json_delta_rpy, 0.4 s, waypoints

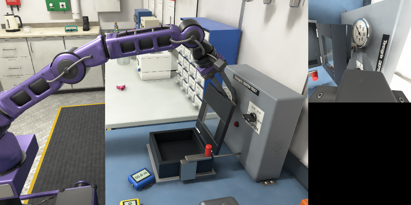R 803 -85 252, 60 2 -80, 80 0 60, 15. Camera 433 -722 567, 17 88 -45, 98 -19 0

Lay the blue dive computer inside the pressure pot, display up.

{"arm": {"position": {"x": -36.8, "y": -2.5, "z": 46.2}, "rotation": {"roll": 0.8, "pitch": 1.7, "yaw": -2.3}, "grip": 0.28}}
